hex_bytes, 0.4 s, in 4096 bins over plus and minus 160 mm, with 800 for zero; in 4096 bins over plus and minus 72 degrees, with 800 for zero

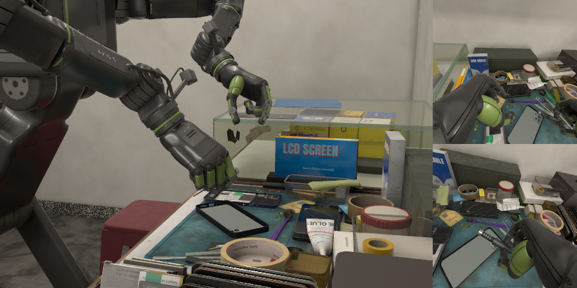R -5 259 831, 16 92 36, 79 9 -60, 2, tips 18 34 107, 19 56 108, 7 45 64, -11 43 56, -22 42 51. L 67 157 986, -8 76 -64, -99 -1 12, 22, tips 15 -21 125, 15 -72 125, 6 -44 74, -10 -40 66, -22 -39 60. Base. Camera 349, 0 21 98, 100 1 0

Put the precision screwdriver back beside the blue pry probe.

4B68AE6FF78468FA16FFF8008008008008008008008008008008008008008008008027F87FA8057FA80AC4F800800800800800800800800800800800800800800800800800800
